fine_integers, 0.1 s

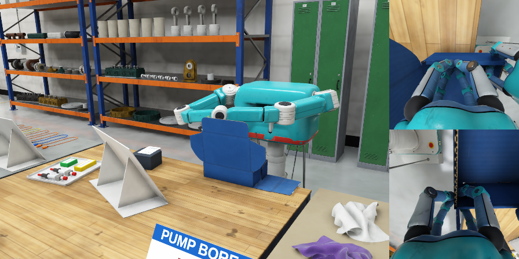R 380 -149 857, 0 1 -100, 71 -70 -1, 5, tips 0 -6 116, 13 0 119, 0 12 119, -6 0 116. L 485 -141 895, 1 -23 -97, -69 -70 16, 3, tips 0 8 124, 6 0 124, 0 -8 123, -6 0 124. Base. Camera 1825 674 1454, -80 -54 -26, -56 83 -2
38014,-14894,85679,-28817,-12116,-24,532,0,-644,11550,1348,0,11919,0,1228,11900,-642,0,11584,48465,-14137,89500,27163,-10917,1341,288,0,795,12364,577,0,12364,0,-833,12344,-576,0,12398,0,0,0

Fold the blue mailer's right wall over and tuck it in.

38029,-14802,85553,-28797,-12111,-11,0,0,101,10986,-1254,0,9914,0,-1366,9899,1147,0,10189,48483,-14041,88066,27240,-10884,1261,0,0,283,12092,-246,0,11989,0,-211,11982,123,0,12002,1,-2,-1
